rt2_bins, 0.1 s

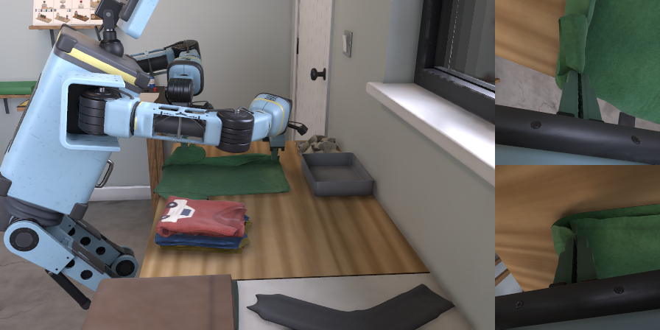R 624 -49 46, 10 41 -91, -25 -87 -42, 2. L 328 3 99, 7 30 -95, -25 -92 -31, 2. Base. Camera 37 -1469 602, 30 88 -36, 94 -33 0

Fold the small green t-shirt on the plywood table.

0 127 126 126 133 127 128 246 126 122 123 131 127 128 246 128 128 128
